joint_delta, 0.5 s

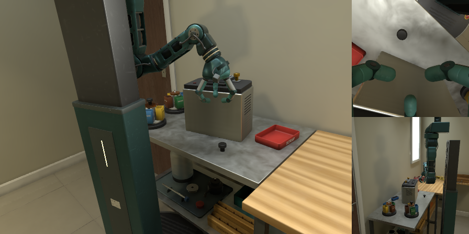R joints 78 -10 129 -5 -84 -162, 142 -269 197, 11 8 -99, 9 99 9, 45, tips 0 -31 136, 26 15 137, -27 15 137. Torso joints 841. Base. Camera -628 -611 470, 77 52 -36, 53 -84 -9

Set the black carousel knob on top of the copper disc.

R476491252396761597499t500500500i500501500m500500500 B500500500
